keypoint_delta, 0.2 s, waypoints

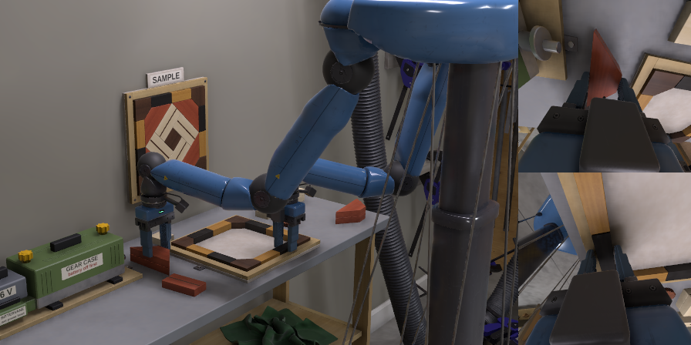R 72 817 1957, 0 100 0, -77 0 64, 36. L -267 804 1898, 1 100 0, 63 -1 77, 54. Base. Camera 852, 0 30 95, 100 0 0

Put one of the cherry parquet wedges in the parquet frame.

R500498500499500500500500500 L500498501494501492506500507 B500500500
